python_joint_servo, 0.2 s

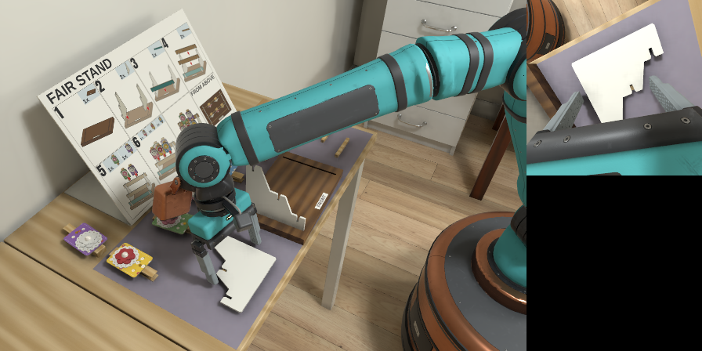R joints -55 25 81 12 83 51, 481 687 25, -26 -1 -97, -3 100 0, 107. Base. Camera 99 1033 720, 48 -54 -69, -74 -67 0
arm.servo_j([-0.963, 0.444, 1.415, 0.212, 1.441, 0.889])
arm.gripper.move(0.107)
base.move(0.000, 0.000, 0.000)

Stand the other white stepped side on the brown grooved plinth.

arm.servo_j([-0.965, 0.446, 1.426, 0.213, 1.427, 0.887])
